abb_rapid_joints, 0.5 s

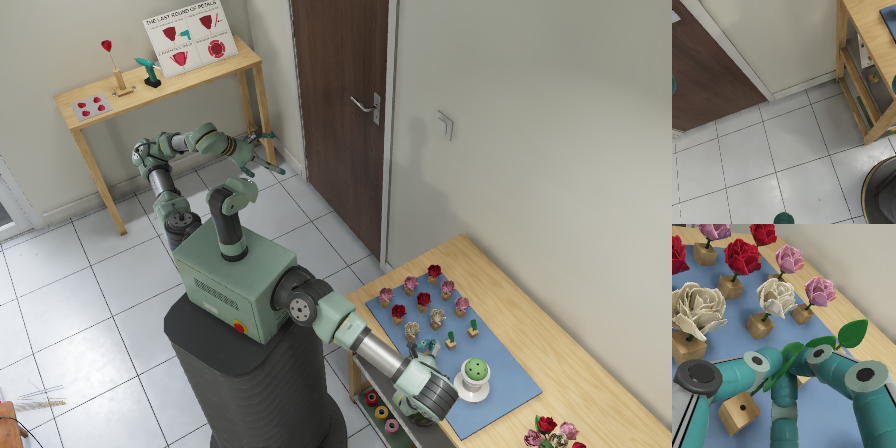R joints -28 81 -46 109 -75 -63 -98, 324 -441 110, 94 18 -29, 18 -98 -2, 4, tips 0 -10 147, 8 5 146, -8 5 146. L joints 84 64 -42 142 -128 108 -64, 419 222 493, 64 -32 -69, -33 -94 13, 142, tips 0 82 147, 71 -41 147, -71 -41 147. Torso joints 487. Base. Camera -583 -760 1708, 54 39 -74, 56 -83 -4
T_ROB_R: MoveAbsJ [-28.5,80.9,-45.9,108.6,-74.6,-62.8,-98.3], vmax, fine, tool0;
T_ROB_R: g_MoveTo 3.6;
T_ROB_R: Set_thumb [0.0,-10.0,146.7];
T_ROB_R: Set_index [8.2,5.3,145.8];
T_ROB_R: Set_middle [-8.2,5.0,146.1];
T_ROB_L: MoveAbsJ [84.2,64.0,-42.0,141.9,-128.0,107.7,-64.3], vmax, fine, tool0;
T_ROB_L: g_MoveTo 142.1;
T_ROB_L: Set_thumb [0.0,82.0,146.6];
T_ROB_L: Set_index [71.1,-41.0,146.5];
T_ROB_L: Set_middle [-71.1,-41.0,146.5];
Set_torso [486.6];
Set_base [0.0,0.0,0.0];

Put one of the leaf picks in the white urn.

T_ROB_R: MoveAbsJ [-31.0,83.2,-46.1,109.4,-73.5,-67.1,-94.9], vmax, fine, tool0;
T_ROB_R: g_MoveTo 0.0;
T_ROB_R: Set_thumb [0.0,-4.4,144.1];
T_ROB_R: Set_index [7.0,1.2,144.3];
T_ROB_R: Set_middle [-8.3,1.9,145.5];
Set_base [-0.1,-0.1,0.0];
